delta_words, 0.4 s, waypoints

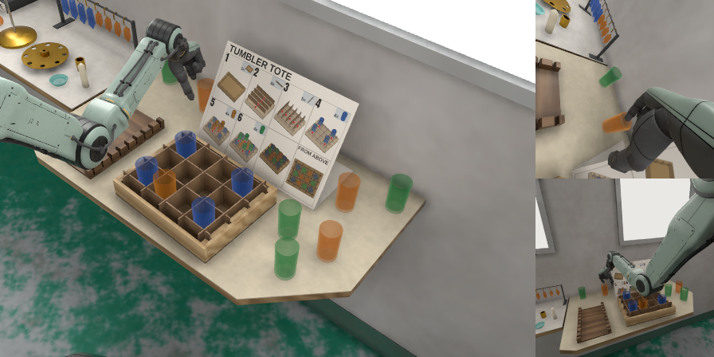R -178 1007 1343, 27 96 0, -2 1 100, 47, tips 20 11 149, 19 101 150, 8 53 90, -13 48 80. Base. Camera 1160, 3 72 70, 100 -3 0

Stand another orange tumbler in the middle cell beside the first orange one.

R right 30 down 9 away 69 tipaway 1 tipright 4 close 1t500500500i500500500m500500500r500500499 B500500500
